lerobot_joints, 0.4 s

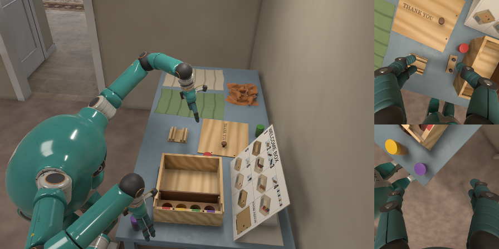R joints 114 98 -53 121 123 -98 97, 396 -263 168, -5 17 -99, 76 -64 -14, 126, tips 0 -75 146, 12 74 147, -12 74 147. L joints 153 86 -93 102 -75 98 -24, 523 294 236, 24 10 -97, 34 -94 -1, 80, tips 0 49 145, 12 -48 147, -12 -48 147. Torso joints 328. Base. Camera 617 -838 1090, -9 77 -63, 99 14 4
{"right_j1.pos": 113.7, "right_j2.pos": 97.8, "right_j3.pos": -53.4, "right_j4.pos": 120.6, "right_j5.pos": 122.8, "right_j6.pos": -98.0, "right_j7.pos": 97.2, "right_grip.pos": 100, "right_thumb_x.pos": 0.0, "right_thumb_y.pos": -74.9, "right_thumb_z.pos": 145.6, "right_index_x.pos": 11.5, "right_index_y.pos": 73.6, "right_index_z.pos": 146.7, "right_middle_x.pos": -11.5, "right_middle_y.pos": 73.6, "right_middle_z.pos": 146.7, "left_j1.pos": 152.5, "left_j2.pos": 86.2, "left_j3.pos": -93.2, "left_j4.pos": 102.4, "left_j5.pos": -75.4, "left_j6.pos": 97.7, "left_j7.pos": -23.5, "left_grip.pos": 64, "left_thumb_x.pos": 0.0, "left_thumb_y.pos": 49.1, "left_thumb_z.pos": 145.4, "left_index_x.pos": 11.5, "left_index_y.pos": -48.2, "left_index_z.pos": 146.6, "left_middle_x.pos": -11.5, "left_middle_y.pos": -48.1, "left_middle_z.pos": 146.7, "t1.pos": 328.2, "forward.pos": 0.0, "left.pos": 0.0, "turn_left.pos": 0.0}

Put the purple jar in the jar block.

{"right_j1.pos": 125.5, "right_j2.pos": 91.7, "right_j3.pos": -64.7, "right_j4.pos": 127.0, "right_j5.pos": 120.6, "right_j6.pos": -95.4, "right_j7.pos": 118.9, "right_grip.pos": 100, "right_thumb_x.pos": 0.0, "right_thumb_y.pos": -74.9, "right_thumb_z.pos": 145.6, "right_index_x.pos": 11.5, "right_index_y.pos": 73.6, "right_index_z.pos": 146.8, "right_middle_x.pos": -11.5, "right_middle_y.pos": 73.6, "right_middle_z.pos": 146.8, "left_j1.pos": 152.5, "left_j2.pos": 86.2, "left_j3.pos": -93.2, "left_j4.pos": 102.4, "left_j5.pos": -75.4, "left_j6.pos": 97.6, "left_j7.pos": -23.5, "left_grip.pos": 63, "left_thumb_x.pos": 0.0, "left_thumb_y.pos": 49.4, "left_thumb_z.pos": 145.3, "left_index_x.pos": 11.5, "left_index_y.pos": -48.8, "left_index_z.pos": 146.6, "left_middle_x.pos": -11.5, "left_middle_y.pos": -47.9, "left_middle_z.pos": 146.0, "t1.pos": 328.0, "forward.pos": -0.2, "left.pos": 0.1, "turn_left.pos": 0.0}
